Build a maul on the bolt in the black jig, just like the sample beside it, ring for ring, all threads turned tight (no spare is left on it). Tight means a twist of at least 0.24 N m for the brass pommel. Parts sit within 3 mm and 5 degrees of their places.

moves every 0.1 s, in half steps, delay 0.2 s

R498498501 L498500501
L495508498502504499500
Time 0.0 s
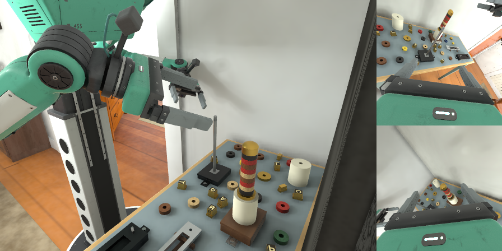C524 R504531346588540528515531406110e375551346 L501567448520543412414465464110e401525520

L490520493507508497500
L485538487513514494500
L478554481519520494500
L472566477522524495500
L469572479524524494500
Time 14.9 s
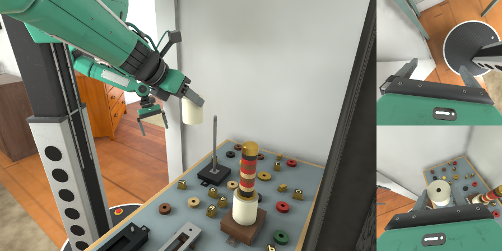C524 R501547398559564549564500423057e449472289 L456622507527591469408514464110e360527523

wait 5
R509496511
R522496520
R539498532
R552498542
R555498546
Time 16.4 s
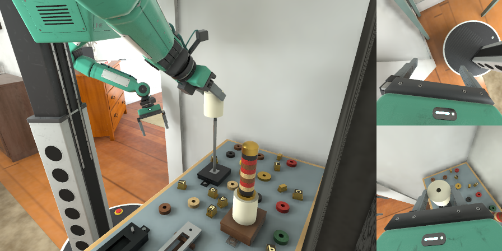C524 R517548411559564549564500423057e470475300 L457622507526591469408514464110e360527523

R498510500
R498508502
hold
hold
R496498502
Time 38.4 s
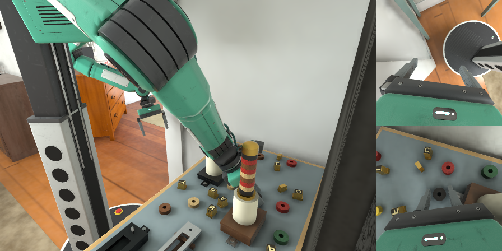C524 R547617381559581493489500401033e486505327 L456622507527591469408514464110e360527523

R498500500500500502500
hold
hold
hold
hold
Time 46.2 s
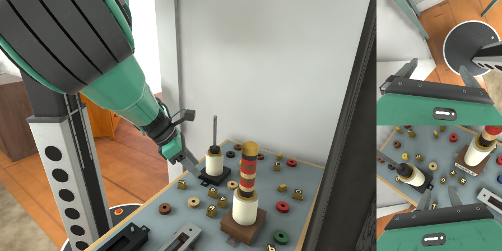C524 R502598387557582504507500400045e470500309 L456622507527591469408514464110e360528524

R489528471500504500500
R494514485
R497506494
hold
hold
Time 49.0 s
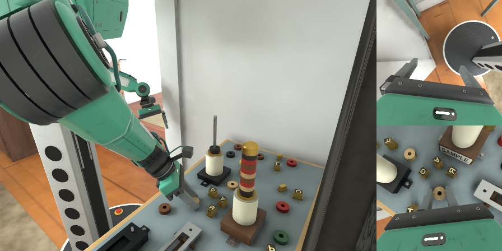C524 R501617378558582501502500400032e463509310 L456622507527591469408514464110e360527523

R500434504
R503410510e505450472
R510404521500498500500e514450479
R517410532500496500500e519460490
R522410543500494500500e525464497
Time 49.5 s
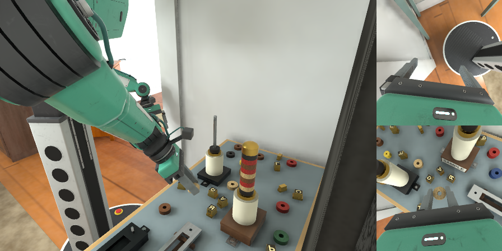C524 R501605379558582501502500400032e463502305 L456622507527591469408514464110e360527523

R527406549500494500500e532464503
R526404553500492500500e537462508
R526404553500492500500e541462512
R527406551500494500500e543462515
R525410549500494500500e542462517
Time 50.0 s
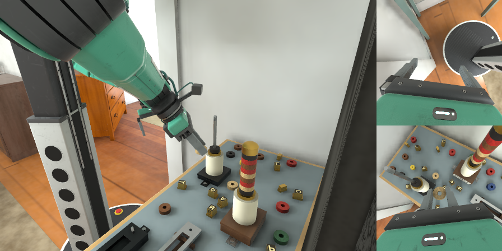C524 R508578390557582505509500400032e470491305 L456622507527591469408514464110e360527523

R522424543500494500500
R520444540500494500500
R525466547500494498500
R528488555
R525500547500496500500
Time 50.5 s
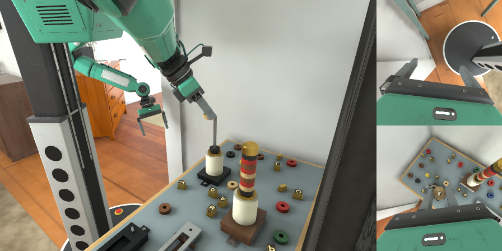C524 R514559402556582508514500401032e480482309 L456622507527591469408514464110e360528523

R515504532
R506504515
R500506504
hold
R498502500
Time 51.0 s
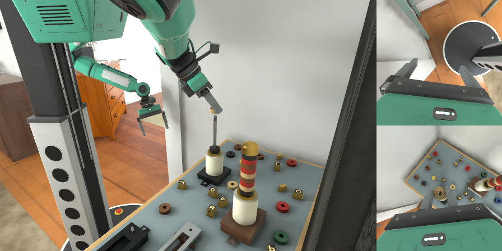C524 R519559411556582509517500401032e488484317 L457622507527591469408514464110e360527523

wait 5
R498498500
hold
R496498500
hold
hold
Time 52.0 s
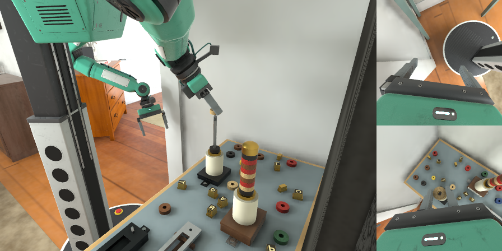C524 R519560411556582509517500401032e488484318 L456622507527591469408514464110e360528523

hold
R498502502
R498508502
R498510502
R498508502
R498508502
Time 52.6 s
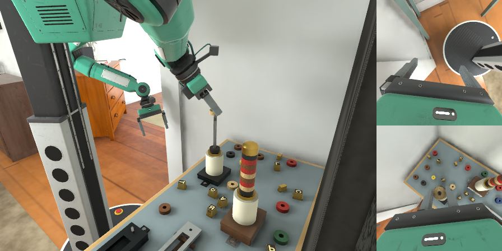C524 R519560411556582509517500401032e488485318 L456622507527591469408514464110e360528523

R498510502
hold
R498502500
hold
hold
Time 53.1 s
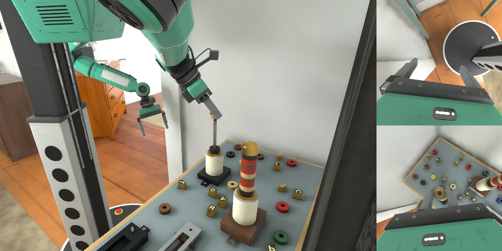C524 R519563411556582509517500401032e488487318 L456622507527591469408514464110e360528523

R494502499501500490500
R492508499504500484500
R492518499503500488500
R496526500500500496500
R502550502497500506500
R504574502497500514500
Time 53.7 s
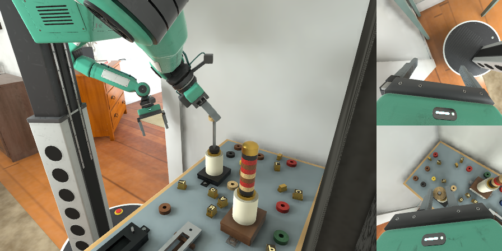C524 R518565411562578511517500401032e486490318 L456622507527591469408514464110e360528523

R502594500499500512500e505532525
R498598500
R498570500
R496532500
R496508500
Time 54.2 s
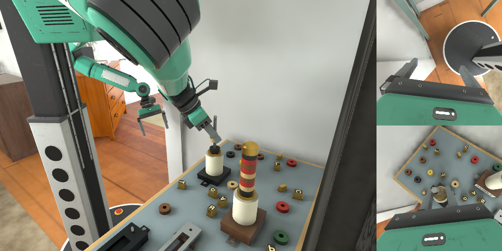C524 R519586411557582510517500401032e486498323 L457622507527591469408514464110e360528523

hold
R498502500500500502500
hold
hold
R496502500500500500513
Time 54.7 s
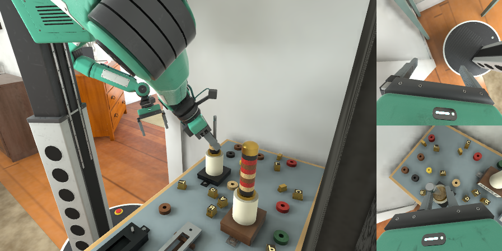C524 R519589411557581510517500401032e486501324 L456622507527591469408514464110e360528523

hold
hold
hold
R496496500
R486492497
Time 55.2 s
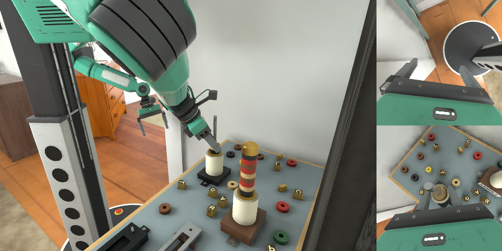C524 R519590411557582510517500401045e486501324 L457622507527591469408514464110e360528523

R471490491
R452488475500504500500
R442488458500508500500
R447498434500512500500
R459510413500518500500
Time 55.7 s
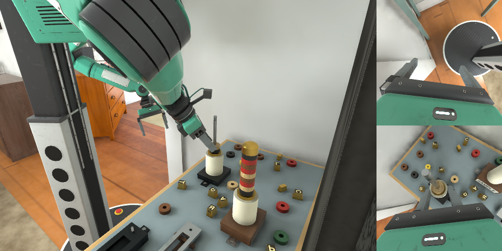C524 R515589410557582510517500401045e483501320 L457622507527591469408514464110e360528523

R466516402500522500500
R469518398500522500500e437482447
R473518396498522500500e439476449
R479520395498520500500e441474453
R489520396500518500500e442472458
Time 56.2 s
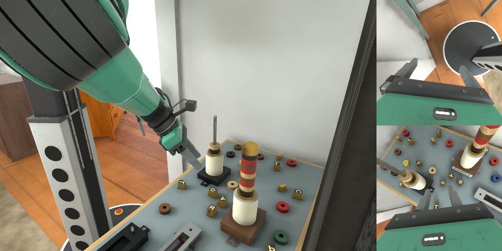C524 R503591386557582500500501400045e467498306 L456622507527591469408514464110e360528524

R503520398500516500500e450470462
R527516402500516500500e465470472
R546514408500514500500e480472482
R560512414498514500500e495476489
R565512419498516500500
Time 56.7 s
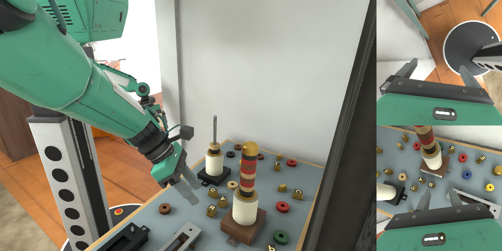C524 R503597359556582491483500401045e454491296 L456622507527591469408514464110e360528523

R569510425500516500500
R568512429500514500500
R557520438500514500500
R542528450500512500500
R528524467500508500500
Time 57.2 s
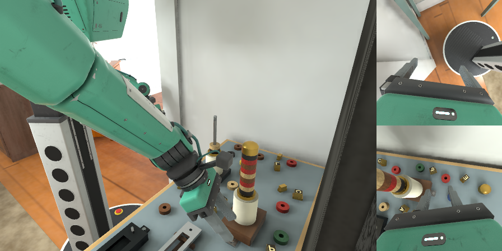C524 R520601337555582483470500405045e454487295 L456622507527591469408514464110e360528523

R514514481498504500500
R505506492
hold
hold
R498498502
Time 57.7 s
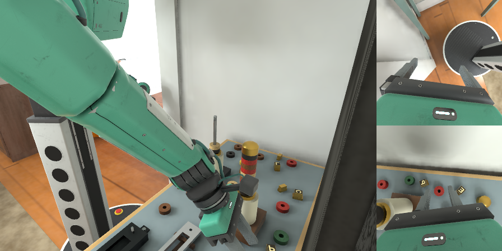C524 R528606329553582479464500407045e458489297 L457622507527591469408514464110e360528523

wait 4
R500498502
hold
hold
hold
R504508502
R510522501
R512538501
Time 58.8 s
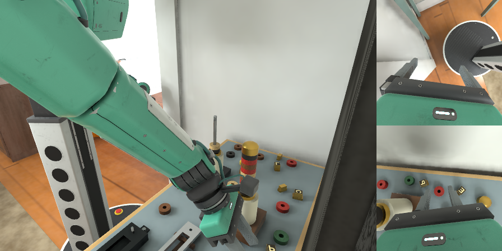C524 R528606329553582479464500407045e458489297 L456622507527591469408514464110e360528523

R512546501
R506538503500502498500
R502522502499500494500
R498508500498500496500
R498502502500500500460e508500505
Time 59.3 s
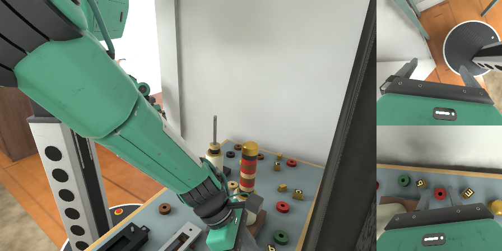C524 R531617329554582479463500407045e461496301 L457622507527591469408514464110e360528523

R500498502500500502460
R498498502502500502460
R498498502502500502500
hold
hold
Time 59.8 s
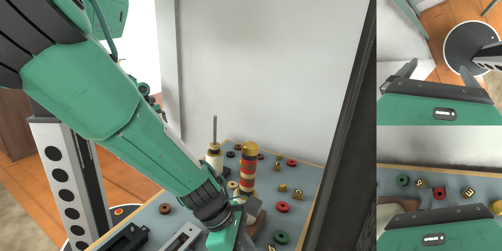C524 R531617329554582479464500407033e462497302 L457622507527591469408514464110e360528523

hold
hold
R496484502
R492466501
R487438505
R479418510500498500500
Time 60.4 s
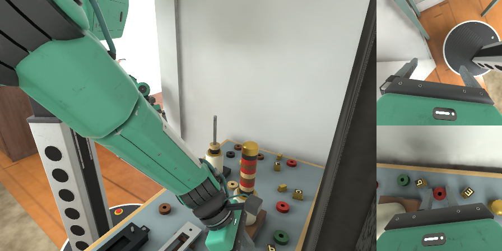C524 R530616329554582479464500407033e462496302 L457622507527591469408514464110e360528523

R467418529500492502500
R459428548500486502500
R455434562500484502500
R454436571500482502500e484468484
R455436578500480500500
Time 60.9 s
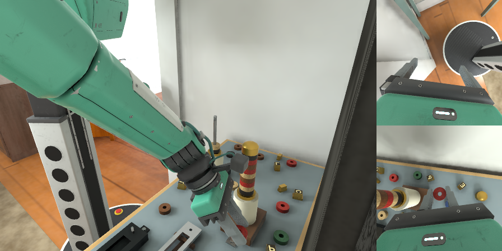C524 R523597336554582483470500404033e455485294 L456622507527591469408514464110e360527523

R459438580500478500500
R467440585500478502500
R476442590500478502500
R488444595500478500500
R499446599500478498500e548496519
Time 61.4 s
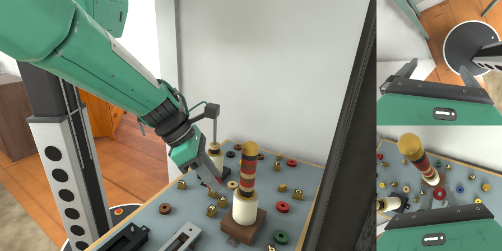C524 R512580356555583493489499401033e452479291 L456622507527591469408514464110e360528523

R508450597500482498500e561498527
R511450598500484500500e569500536
R515450598502486500500e572498540
R520450597502488498500
R520456593500490498500
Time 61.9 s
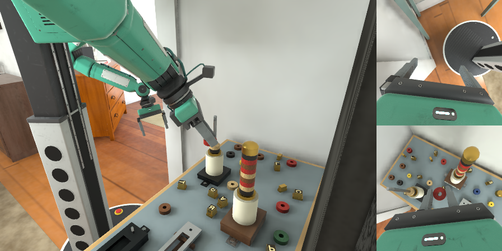C524 R513567381556583503506500400033e465478297 L456622507527591469408514464110e360528523

R520462591500492498500
R515478584500492498500
R510494576500492500500
R506502557
R502502534500498498500
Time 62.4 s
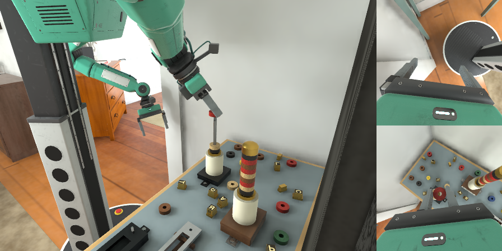C524 R518558404557582508515500401033e484479311 L457622507527591469408514464110e360528523

R498502516
R498504504
R498504500
hold
hold
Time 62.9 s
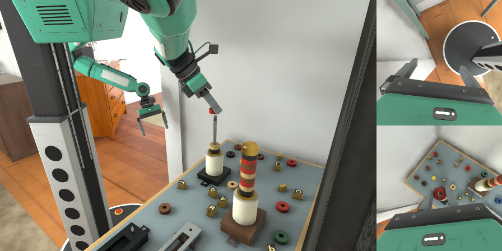C524 R519559411557582509517500401033e490483318 L456622507527591469408514464110e360527523

hold
hold
hold
R498500498
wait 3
R500502502
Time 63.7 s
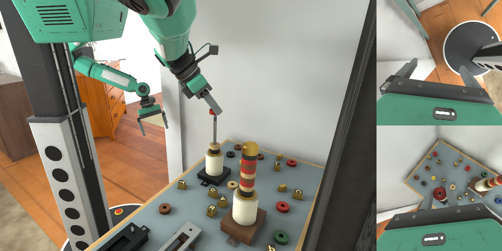C524 R519560411557582509517500401033e489483318 L456622507527591469408514464110e360528523

R500506502
R500508502
R498508502
R498508500
R498510500
